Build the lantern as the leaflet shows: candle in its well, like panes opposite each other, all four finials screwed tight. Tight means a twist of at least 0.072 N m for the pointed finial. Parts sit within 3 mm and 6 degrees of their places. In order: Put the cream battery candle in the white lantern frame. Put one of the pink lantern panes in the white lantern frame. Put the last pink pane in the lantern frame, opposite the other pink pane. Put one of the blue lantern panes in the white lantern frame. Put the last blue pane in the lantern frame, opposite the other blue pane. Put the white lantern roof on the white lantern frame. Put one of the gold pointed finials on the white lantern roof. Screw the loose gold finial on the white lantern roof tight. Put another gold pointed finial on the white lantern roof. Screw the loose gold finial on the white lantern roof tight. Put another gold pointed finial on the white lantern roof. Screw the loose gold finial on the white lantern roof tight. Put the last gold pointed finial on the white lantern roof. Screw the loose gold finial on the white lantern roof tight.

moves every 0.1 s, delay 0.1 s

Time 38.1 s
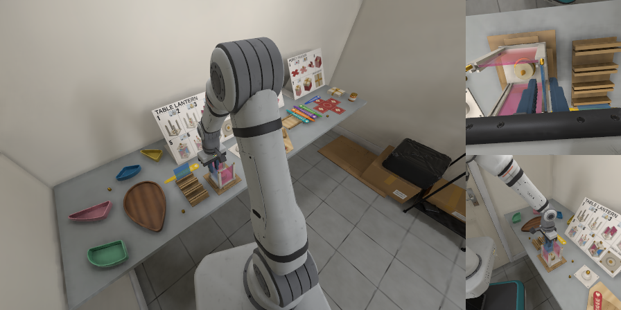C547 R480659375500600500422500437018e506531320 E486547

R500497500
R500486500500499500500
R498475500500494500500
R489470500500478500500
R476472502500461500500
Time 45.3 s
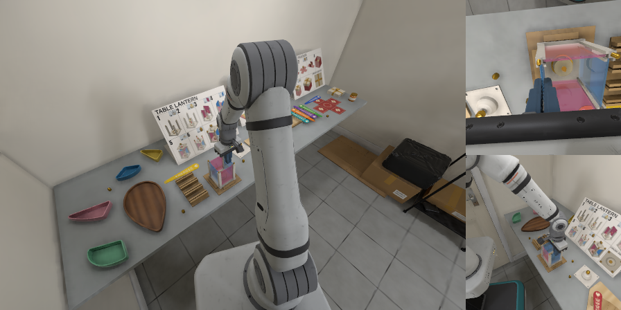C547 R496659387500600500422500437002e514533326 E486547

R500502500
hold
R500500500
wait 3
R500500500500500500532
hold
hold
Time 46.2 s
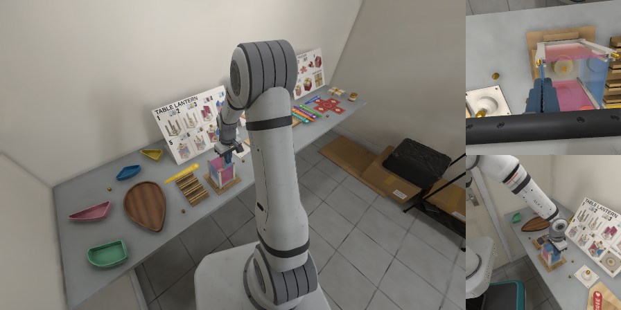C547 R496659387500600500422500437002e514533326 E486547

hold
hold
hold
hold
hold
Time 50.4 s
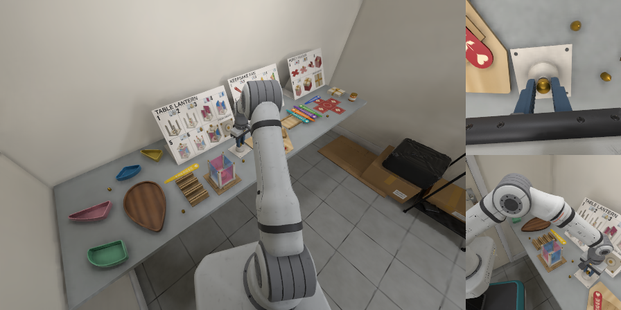C547 R512674431500600500431500428020e520562356 E486547

hold
R500500500500500500493
R500499500500500500504
R500489500
R500475500
R500461499500502500500
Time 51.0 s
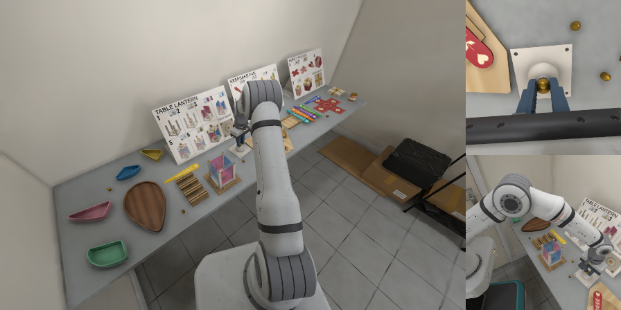C547 R512672431500600500431500428019e520561355 E486547

R499453498500504500500
R497450495500505500500
R495451491500506500500
R493456486500506500500
R491462481499505500500
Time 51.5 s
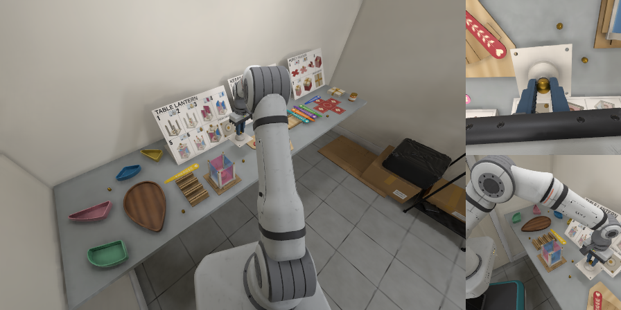C547 R511648429500600501426501433019e521549346 E486547

R488468475499504500500
R485474470500504500500
R482480464
R479485459500502500500
R477491455
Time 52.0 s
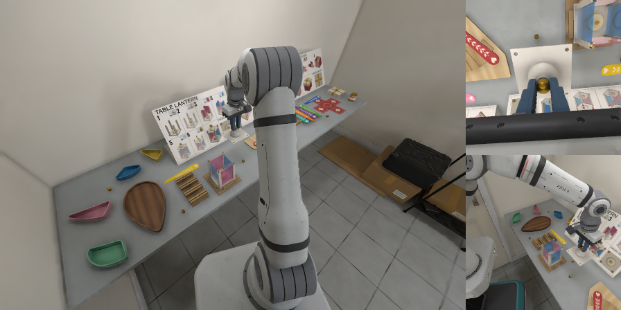C547 R503632414500600501421501439019e519535331 E486547

R475495451499499501500
R475498451
R477499454500498500500
R482499465
R488499476499499500500
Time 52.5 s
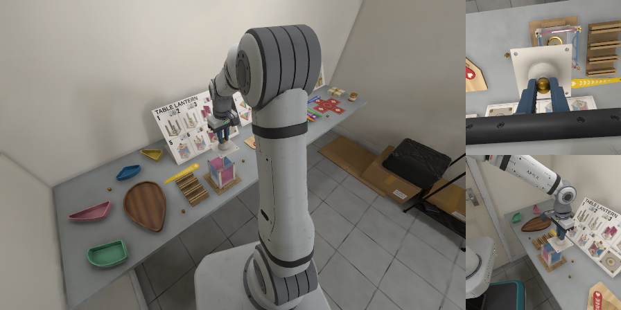C547 R490630389500600501421501438019e516525312 E486547

R494500488
hold
hold
hold
R502509498
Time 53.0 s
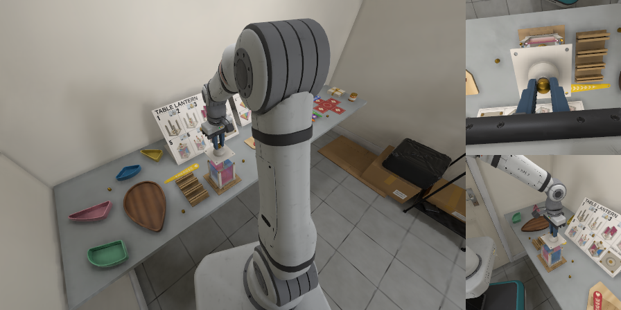C547 R487630382500600500422500438019e516523308 E486547

R504518495500499500500
R504521495
R502519497
R501515499
R500511500
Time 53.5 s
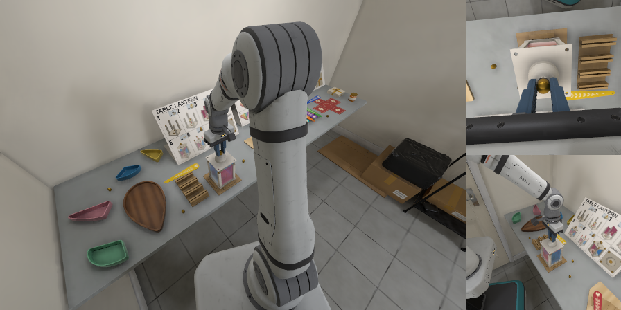C547 R488639380500600500422500437019e515524311 E486547

R500508500
R500507499
R500506500
R500505500
R500503500
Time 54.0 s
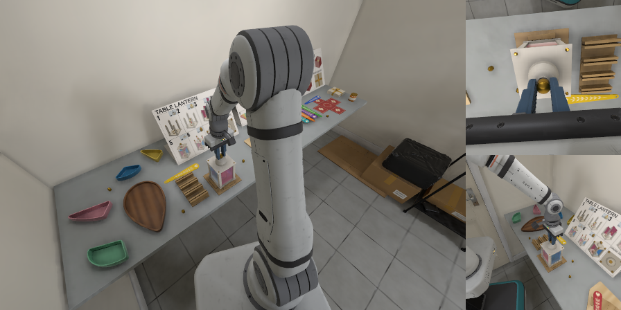C547 R488643380500600500422500437019e514526314 E486547

hold
hold
R500499500
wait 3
R500500500500500500514
R500500500500500500507
hold
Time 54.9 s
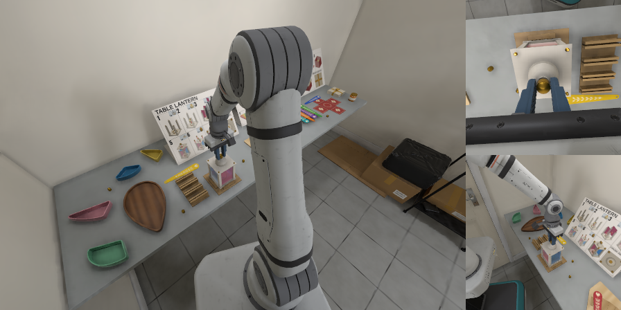C547 R488644381500600500422500437025e514526314 E486547

hold
hold
hold
R500495500
R500483500
R501475505
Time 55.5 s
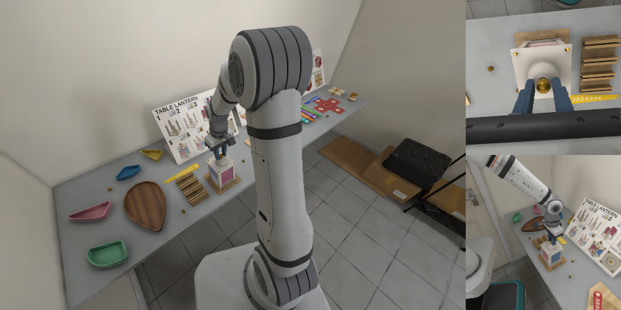C547 R488643381500600500422500437026e514526314 E486547

R502478520
R502487536500499500500
R502500544
R502510544
R502518540501499500500
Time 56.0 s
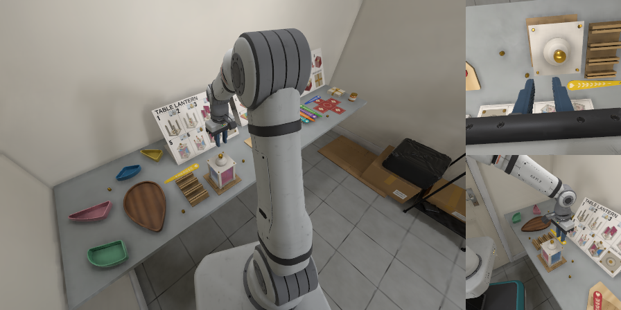C547 R489635394500600500423500436026e514528319 E486547

R502525534501498500500
R502531526500498500500
R501537520500497500500
R501543515501497500500
R500547509501496500500
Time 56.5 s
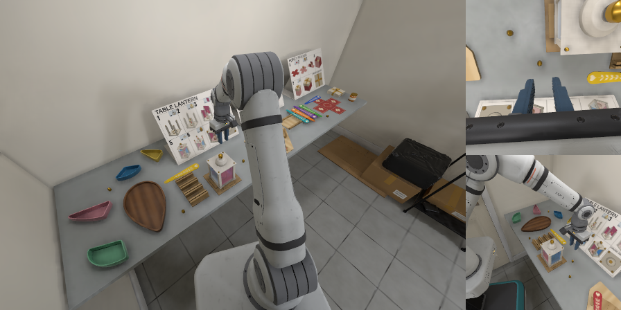C547 R490649411500600499425500434026e511541336 E486547

R500547503501496500500
R500542500501497500500
R500531499500498500500
R500519499
R500508500
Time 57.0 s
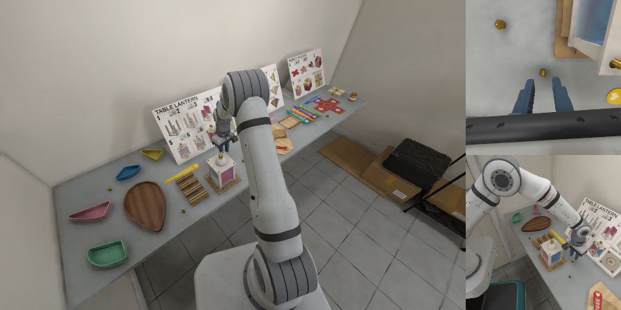C547 R490672413500600500429500429026e509552347 E486547

hold
hold
hold
hold
R500507500
R501514500
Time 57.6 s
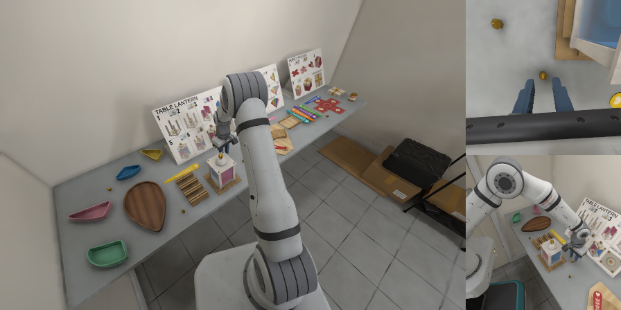C547 R490675414500600500429500429026e508553348 E486547

R501516500
R501514499
R500510499
R500506500
R500505500
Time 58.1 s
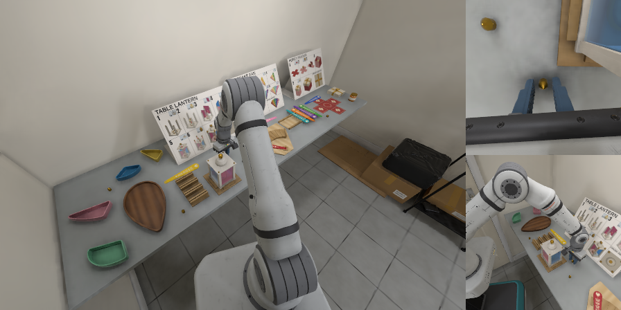C547 R490682413500600500429500429026e508557351 E486547

R500504500
R500502500
R500501500
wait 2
R500500500
R500498500
hold
